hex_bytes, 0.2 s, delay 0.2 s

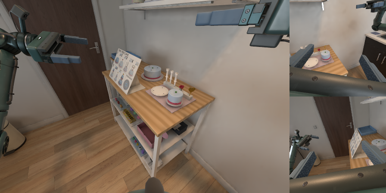R 156 8 295, -65 7 75, 76 4 65, 110. L -220 95 399, 97 14 18, 14 26 -96, 110. Base. Camera 529, 0 59 80, 100 0 0

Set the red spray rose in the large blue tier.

8008008008008008000007BB7BFA147E172B6D5000800800800
